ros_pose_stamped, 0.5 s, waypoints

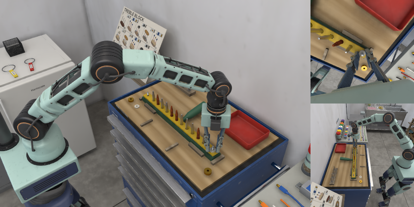R 533 -334 66, 0 0 -100, 70 -71 0, 24. Base. Camera -55 -866 905, 43 65 -63, 81 -58 -6
pose: {position: {x: 0.5326, y: -0.3337, z: 0.0657}, orientation: {x: -0.925, y: -0.379, z: -0.002, w: 0.001}}
gripper: {position: 0.0236}
base: {forward: 0.0000, left: 0.0000, turn_left: 0.000}

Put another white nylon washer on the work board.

pose: {position: {x: 0.5327, y: -0.3339, z: 0.0661}, orientation: {x: -0.925, y: -0.380, z: -0.002, w: 0.001}}
gripper: {position: 0.0000}
base: {forward: 0.0000, left: 0.0002, turn_left: 0.000}
